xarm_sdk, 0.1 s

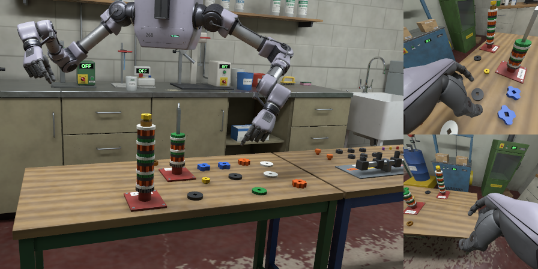R 483 -316 323, -18 42 -89, 95 31 -5, 40, tips 15 9 124, 24 84 126, 5 43 74, -11 40 66, -27 38 59. L 378 445 138, -6 -45 -89, -100 4 5, 40, tips 15 -9 124, 24 -84 126, 5 -43 74, -11 -40 66, -27 -38 60. Base. Camera 1765 555 493, -95 -20 -24, -22 97 6
right.set_servo_cartesian([483.3, -316.5, 322.9, -177.1, -27.0, 106.8])
right.set_gripper_position(353)
right.move_thumb(15.2, 8.6, 124.3)
right.move_index(23.8, 83.6, 125.5)
right.move_middle(5.0, 43.2, 74.1)
right.move_ring(-11.3, 40.0, 65.8)
right.move_little(-27.1, 37.7, 59.4)
left.set_servo_cartesian([378.2, 444.6, 138.1, 176.7, -26.9, -90.9])
left.set_gripper_position(351)
left.move_thumb(14.9, -8.8, 124.4)
left.move_index(23.8, -83.5, 125.7)
left.move_middle(5.0, -43.3, 74.3)
left.move_ring(-11.3, -40.2, 66.3)
left.move_little(-27.0, -37.6, 60.0)
base.move(0.0, 0.0, 0.0)

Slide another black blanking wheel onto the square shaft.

right.set_servo_cartesian([483.3, -316.9, 323.0, -177.0, -26.9, 106.8])
right.set_gripper_position(350)
right.move_thumb(15.1, 8.7, 124.3)
right.move_index(23.3, 83.9, 125.5)
right.move_middle(5.0, 43.3, 73.4)
right.move_ring(-11.4, 40.4, 66.0)
left.set_servo_cartesian([378.2, 444.2, 138.0, 176.8, -26.9, -90.8])
left.set_gripper_position(348)
left.move_thumb(15.0, -9.1, 124.4)
left.move_index(23.5, -83.7, 125.7)
left.move_middle(5.0, -43.3, 73.7)
left.move_ring(-11.3, -40.2, 66.7)
left.move_little(-27.1, -37.7, 60.0)
base.move(-0.2, 10.8, -3.3)
